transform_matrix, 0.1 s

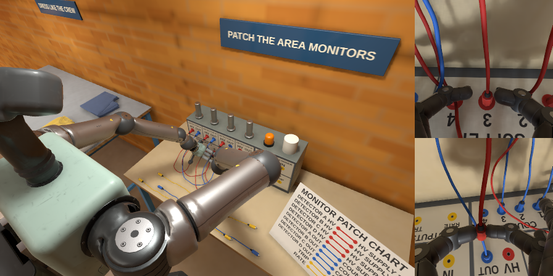R 659 -82 153, 58 4 -82, 0 100 5, 8, tips 0 -17 130, 23 77 145, 0 9 131, -23 76 145. L 745 184 62, 54 0 -84, 4 100 3, 25, tips 0 21 129, 23 -101 130, 0 -21 130, -23 -103 129. Base. Camera 35 -467 1071, 56 48 -68, 59 -80 -9
right matrix: -0.817 0.000 0.577 0.659 0.031 0.999 0.045 -0.082 -0.576 0.055 -0.816 0.153; gripper: 0.008; thumb: 0.000 -0.017 0.130; index: 0.023 0.077 0.145; middle: 0.000 0.009 0.131; ring: -0.023 0.076 0.145
left matrix: -0.841 0.045 0.539 0.745 0.055 0.998 0.003 0.184 -0.539 0.032 -0.842 0.062; gripper: 0.025; thumb: 0.000 0.021 0.129; index: 0.023 -0.101 0.130; middle: 0.000 -0.021 0.130; ring: -0.023 -0.103 0.129
base: 0.000 0.000 0.000

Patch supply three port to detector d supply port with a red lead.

right matrix: -0.817 0.000 0.577 0.658 0.031 0.998 0.045 -0.082 -0.576 0.055 -0.816 0.153; gripper: 0.000; thumb: 0.000 -0.007 0.124; middle: 0.000 -0.005 0.122
left matrix: -0.841 0.044 0.539 0.742 0.055 0.998 0.003 0.184 -0.538 0.032 -0.842 0.065; gripper: 0.027; thumb: 0.000 0.022 0.129; index: 0.023 -0.103 0.129; middle: 0.000 -0.024 0.131; ring: -0.023 -0.103 0.128
